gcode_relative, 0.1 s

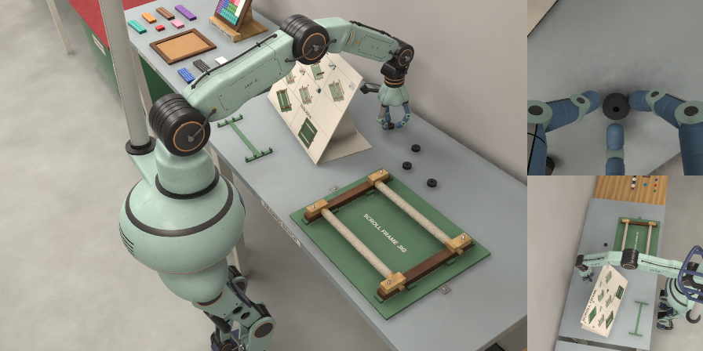R 667 -5 23, 0 0 -100, 99 15 0, 31, tips 0 -24 146, 20 12 146, -20 12 146. Base. Camera -298 -1018 1047, 33 67 -66, 86 -51 -10

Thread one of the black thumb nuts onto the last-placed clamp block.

G91 G1 X0.0 Y0.0 Z0.0 A0.0 B0.0 C0.0 S35.5
